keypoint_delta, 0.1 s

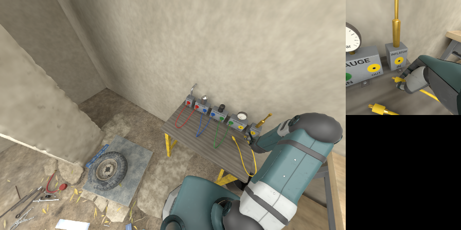R 562 803 399, -17 83 53, 98 11 14, 2, tips 15 35 124, 16 60 126, 7 45 63. Base. Camera 856, 0 79 61, 100 0 0

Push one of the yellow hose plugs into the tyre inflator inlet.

R514485492498483521488489512t503516495i503483494m500500500 B500500500
